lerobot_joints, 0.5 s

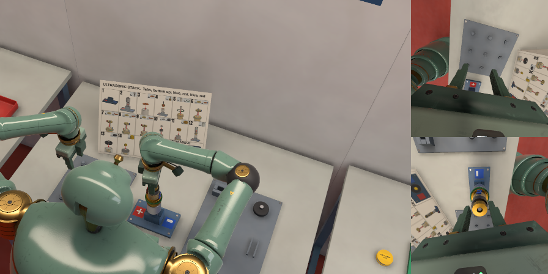R joints 103 14 -99 104 124 -98 18, 406 -4 229, 0 0 -100, -98 -19 0, 40. L joints 90 64 -85 122 123 -111 3, 403 279 224, 0 0 -100, 100 -2 0, 50. Torso joints 337. Base. Camera -391 -360 1641, 59 15 -79, 33 -94 7
{"right_j1.pos": 103.4, "right_j2.pos": 13.9, "right_j3.pos": -99.0, "right_j4.pos": 103.6, "right_j5.pos": 124.4, "right_j6.pos": -97.6, "right_j7.pos": 17.8, "right_grip.pos": 37, "left_j1.pos": 89.5, "left_j2.pos": 63.7, "left_j3.pos": -84.5, "left_j4.pos": 122.2, "left_j5.pos": 122.5, "left_j6.pos": -110.6, "left_j7.pos": 3.1, "left_grip.pos": 45, "t1.pos": 336.9, "forward.pos": 0.0, "left.pos": 0.0, "turn_left.pos": 0.0}

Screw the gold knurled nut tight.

{"right_j1.pos": 94.9, "right_j2.pos": 14.5, "right_j3.pos": -89.9, "right_j4.pos": 103.5, "right_j5.pos": 123.7, "right_j6.pos": -109.8, "right_j7.pos": -37.0, "right_grip.pos": 37, "left_j1.pos": 89.5, "left_j2.pos": 63.6, "left_j3.pos": -84.5, "left_j4.pos": 122.2, "left_j5.pos": 122.5, "left_j6.pos": -110.7, "left_j7.pos": 3.1, "left_grip.pos": 45, "t1.pos": 336.9, "forward.pos": 0.2, "left.pos": 0.2, "turn_left.pos": 0.0}
